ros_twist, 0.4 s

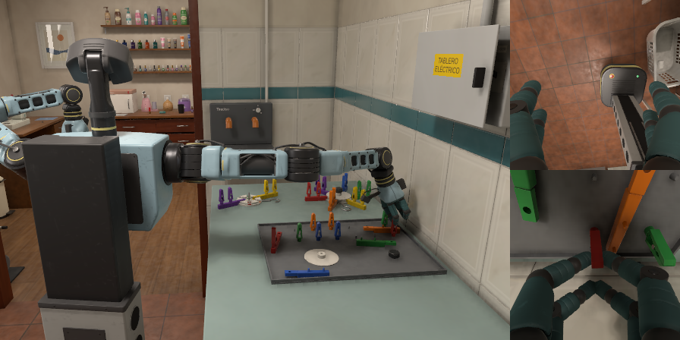R 297 -833 69, 8 -40 -91, 98 20 0, 5, tips 18 -9 129, 19 13 130, -19 5 128, -19 -5 128. L 407 282 226, 0 0 -100, 0 -100 0, 112, tips 19 66 131, 19 -66 131, -19 -66 131, -19 66 131. Base. Camera -932 -490 582, 95 9 -28, 10 -100 -1

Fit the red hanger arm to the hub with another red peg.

right_twist: {linear: {x: 0.012, y: 0.012, z: 0.113}, angular: {x: 0.04, y: 0.12, z: 0.52}}
right_gripper: {position: 0.000}
right_thumb: {thumb_x: 0.000, thumb_y: 0.000, thumb_z: 0.000}
right_index: {index_x: 0.000, index_y: 0.000, index_z: 0.000}
right_middle: {middle_x: 0.000, middle_y: 0.000, middle_z: 0.000}
right_ring: {ring_x: 0.000, ring_y: 0.000, ring_z: 0.000}
left_twist: {linear: {x: 0.000, y: 0.000, z: 0.000}, angular: {x: 0.00, y: 0.00, z: 0.00}}
left_gripper: {position: 0.112}
left_thumb: {thumb_x: 0.000, thumb_y: 0.000, thumb_z: 0.000}
left_index: {index_x: 0.000, index_y: 0.000, index_z: 0.000}
left_middle: {middle_x: 0.000, middle_y: 0.000, middle_z: 0.000}
left_ring: {ring_x: 0.000, ring_y: 0.000, ring_z: 0.000}
cmd_vel: {linear: {x: 0.000, y: 0.000}, angular: {z: 0.000}}
